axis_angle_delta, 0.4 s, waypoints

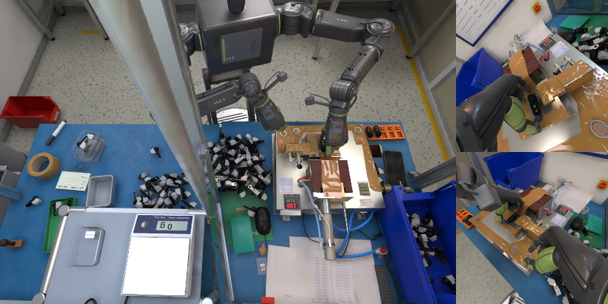R 411 82 177, -21 51 -83, 98 10 -19, 6, tips 15 32 125, 16 62 126, 6 44 74, -10 41 66, -22 39 60. L 529 211 132, -1 1 -100, -97 25 1, 40, tips 15 -9 117, 15 -83 117, 6 -43 74, -10 -40 66, -21 -40 59. Base. Camera 858 -214 1014, -41 7 -91, 24 97 -3

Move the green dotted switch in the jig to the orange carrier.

right position: 0.2 -0.2 0.6; rotation: 0.04 -0.39 0.92 0.6; gripper: 0.6; thumb: 0.0 0.0 0.0; index: 0.0 0.0 0.0; middle: 0.0 0.0 0.0; ring: 0.0 0.1 -0.1; little: 0.0 0.0 0.0
left position: -0.1 0.1 -0.4; rotation: 0.29 0.96 0.03 0.7; gripper: 3.6; thumb: 0.0 -0.4 -0.6; index: 0.0 0.2 -0.7; middle: 0.0 0.0 0.0; ring: 0.0 0.0 -0.2; little: 0.0 0.0 0.0
base: 0.0 -0.1 0.0
